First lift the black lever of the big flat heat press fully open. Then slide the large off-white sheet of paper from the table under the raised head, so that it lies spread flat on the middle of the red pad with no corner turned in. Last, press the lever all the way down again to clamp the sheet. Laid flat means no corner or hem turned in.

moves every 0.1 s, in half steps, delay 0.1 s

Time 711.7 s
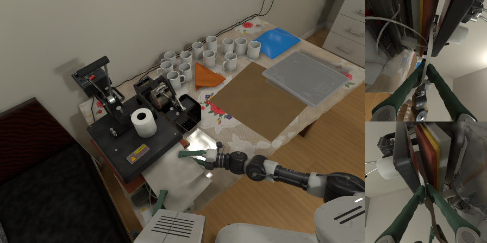C553 R472717365404512525509599489001e608683305 L457716324515509598491401510002e391666226

hold
R500500500499500502526
hold
hold
hold
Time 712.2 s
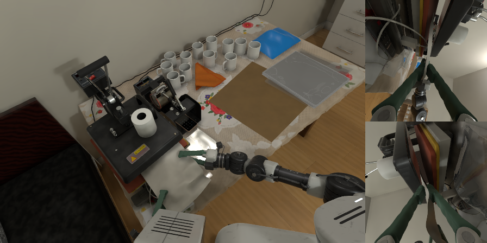C553 R472717365404511525508599489014e608683305 L457716324515509598491401510001e391666226

hold
hold
R508500490500500500503
R525498469501502498500e548504503
R541498454501504498503e570510501
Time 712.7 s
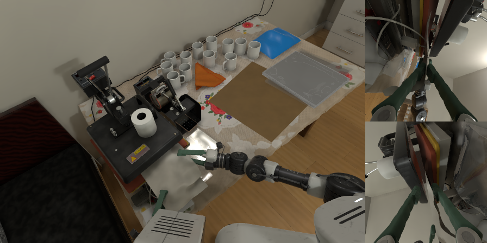C553 R473717363404511525509599489031e612684305 L457716324515509598491401510001e391666226

R546498447500504500500e573514494
R544498446500504500500
R542498445500504500500
R533498457
R519500477
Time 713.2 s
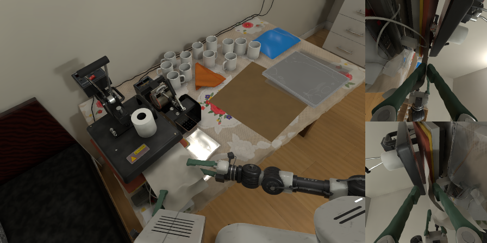C553 R484716349405512530509599489034e629687302 L457716324515509598491401510002e391666226

R504500495502500501503
hold
R497500501500500500476
hold
hold
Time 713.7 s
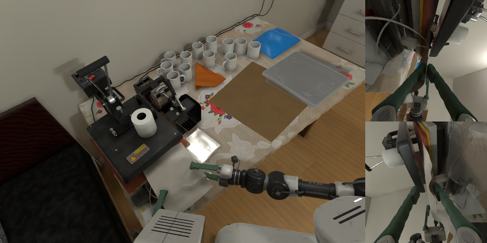C553 R485716347405512530509599489037e630688302 L457716324515509598491401510002e391666226

hold
hold
hold
R500500500500500500491
hold
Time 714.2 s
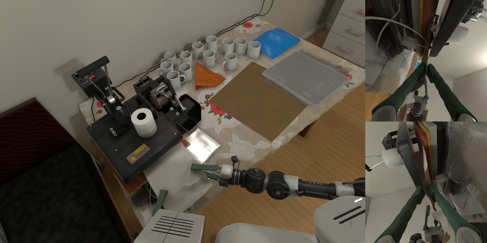C553 R485716347405512530509599489007e630688302 L457716324515509598491401510002e391666226

hold
hold
hold
hold
hold
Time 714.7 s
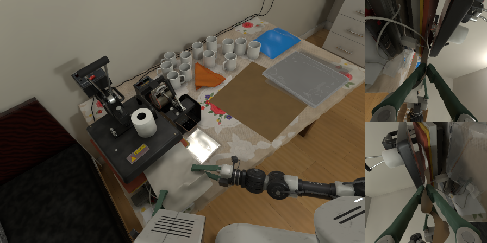C553 R485716347405512530509599489001e630688302 L457716324515509598491401510002e391666226

hold
hold
hold
R500500500
hold
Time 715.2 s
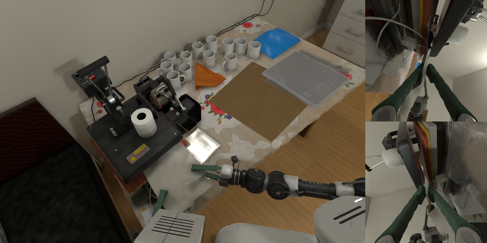C553 R485716347405512530509599489001e630688302 L457716324515509598491401510002e391666226

hold
hold
hold
hold
hold
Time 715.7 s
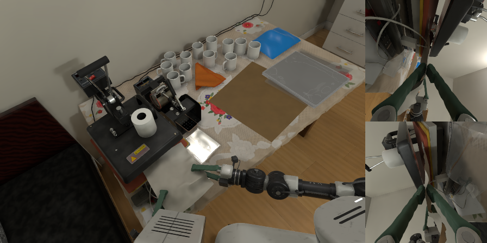C553 R485716347405512530509599489001e630688302 L457716324515509598491401510002e391666226

hold
hold
hold
hold
hold
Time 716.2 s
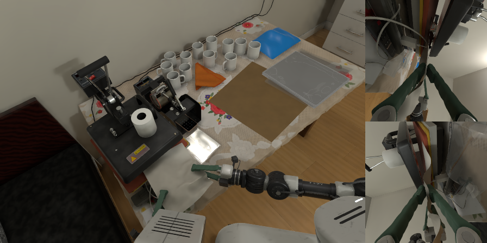C553 R486716347405512530509599489001e630688302 L457716324515509598491401510002e391666226

hold
hold
hold
hold
hold
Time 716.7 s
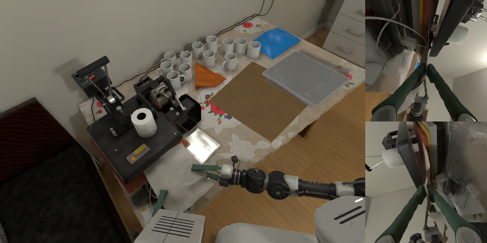C553 R486716347405512530509599489001e630688302 L457716324515509598491401510002e391666226

hold
hold
hold
hold
hold
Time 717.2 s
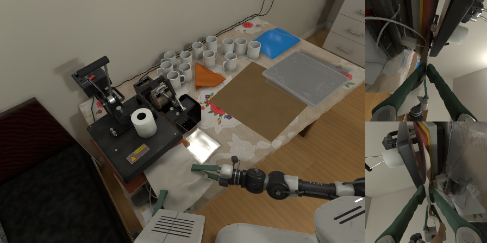C553 R486716347405512530509599489001e630688302 L457716324515509598491401510002e391666226

hold
hold
hold
hold
hold
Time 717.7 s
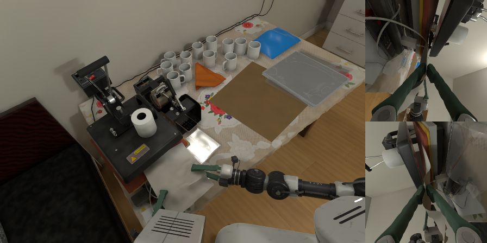C553 R486717347405512530509599489001e630688302 L457716324515509598491401510002e391666226

hold
R495494502500498500500 L498494499500498500500
R492488503500496500500 L494488500498496499500
R486482508500494500500 L491484501498494499500
R481484510498492499500 L489484502500492500500
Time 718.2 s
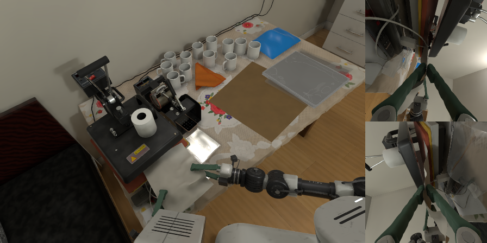C553 R484715348405512528509599490001e629686303 L456714324513510599490401511002e390665226

R476488512498490499500 L485488505500490500500
R475492514498490499500 L483492506498490499500
R474496518499492497500 L481496510499492497500
R473500520499492497500 L481500512501492498500
R473502520498492499500 L480502514500492500500
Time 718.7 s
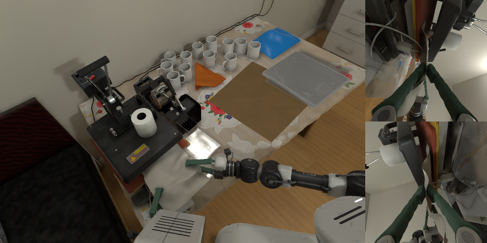C553 R478712352403513520511599489001e621681307 L452712326505510599489401511002e391666225

R476504519500494500500 L481504512498494499500e507506492
R481504516500496500500 L485504511500496500500e508504486
R484504513 L488504510500496500500e506504485
hold
hold
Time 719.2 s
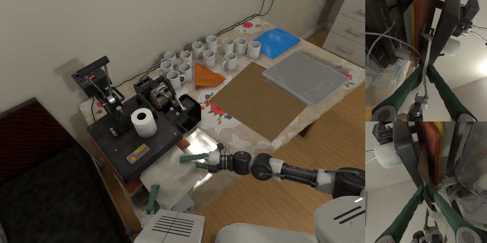C553 R473713356402513516511599489001e613680308 L448713329500510599488401510002e393667222

L500500500
hold
hold
R500502500500498500500
hold
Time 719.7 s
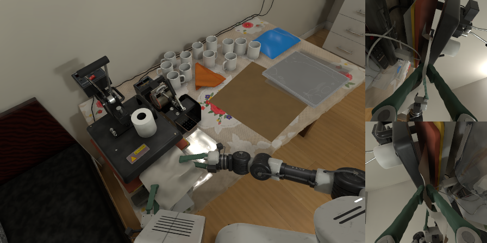C553 R473713356402513516511599489001e613680308 L448713329500510599488401510002e393667222

hold
hold
hold
hold
hold
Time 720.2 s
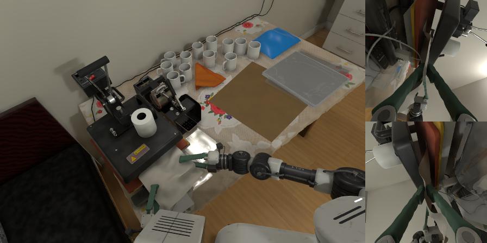C553 R473713356402513515511599489001e613680308 L448713329500510599488401510002e393667222

hold
hold
hold
hold
hold
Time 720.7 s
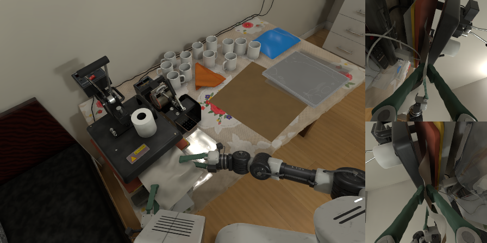C553 R473713356402513515511599489001e613680308 L448713329500510599488401510002e393667222

hold
hold
hold
hold
hold
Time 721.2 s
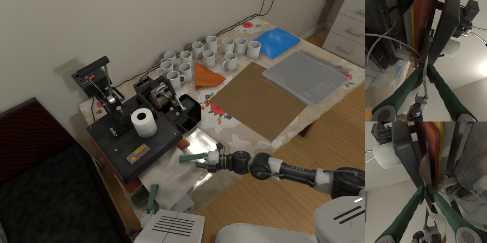C553 R473713356402513515511599489001e613680308 L448713329500510599488401510002e393667222

hold
hold
hold
hold
hold
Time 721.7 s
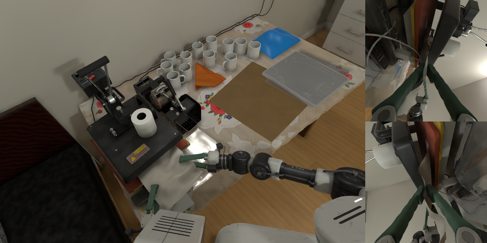C553 R473713356402513515511599489001e613680308 L448713329500510599488401510002e393667222

hold
hold
hold
hold
R507502494 L505502493
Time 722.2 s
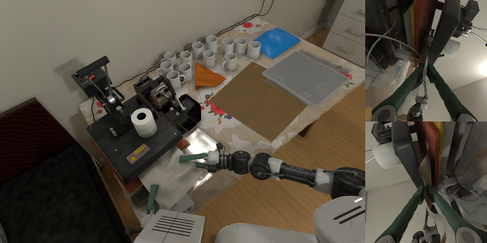C553 R473713356402513515511599489001e613680308 L448713329500510599488401510002e393667222

R511506487 L512506485
R518510481 L519510479
R519512477 L521512478
R521516478502500501500 L519516477501500503500
R517516479 L519518479
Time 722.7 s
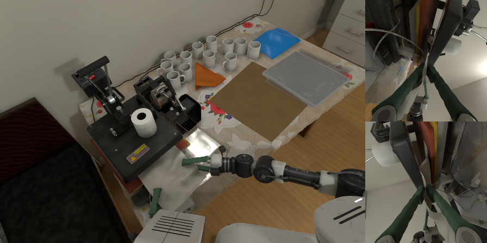C553 R476716352402513515511599489001e619682306 L452715324500510599488401510002e397671216

R515516484501500503500 L515516484502500501500
R511512487 L511512489
R505508491 L507508494
hold
hold
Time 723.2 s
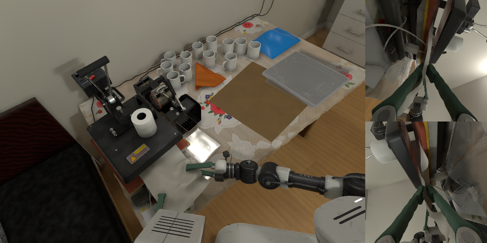C553 R479719348402512516510599490001e622685305 L455718321500509600489401509002e400674213

hold
hold
hold
hold
hold
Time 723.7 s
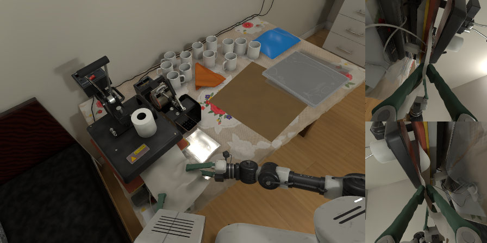C553 R479719348402512516510599490001e622685305 L455718321500509600489401509002e400674213

hold
hold
hold
hold
hold
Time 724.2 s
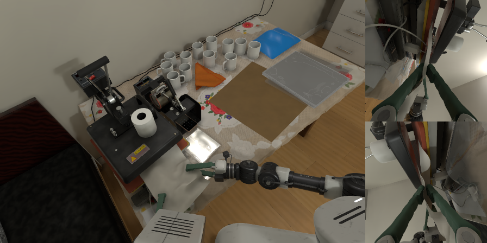C553 R479719348402512516510599490001e622685305 L455718321500509600489401509002e400674213

hold
hold
hold
hold
hold
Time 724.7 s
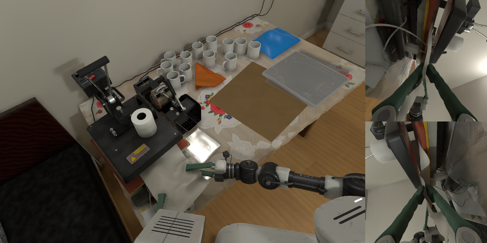C553 R479719348402512516510599490001e622685305 L455718321500509600489401509002e400674213

hold
hold
hold
hold
hold
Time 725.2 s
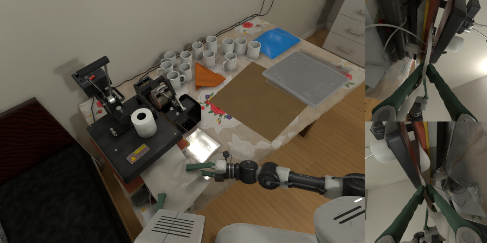C553 R479719348402512516510599490001e622685305 L455718321500509600489401509002e400674213

hold
hold
hold
hold
hold
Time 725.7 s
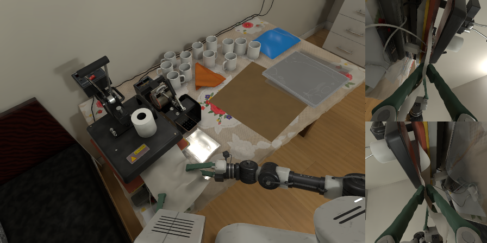C553 R479719348402512516510599490001e622685305 L455718321500509600489401509002e400674213

hold
hold
hold
R503500497506500496500 L501500496497502507500
R507500494514500490500e513480511 L502500494492506514500
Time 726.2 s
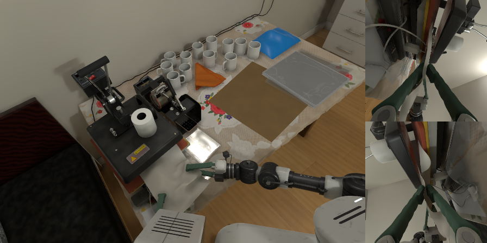C553 R479719348402512516510599490001e622685305 L455718321500510600489401509002e399673213

R510500491518502487500e516474515 L504502495491508518500
R509500488518502486500e517476513 L506502496490508520500
R509500488519502484500e517480513 L507502494488508521500
R509502488519502484500e515480512 L507500494487508523500
R508502490518502486500e511482511 L506500496490506520500
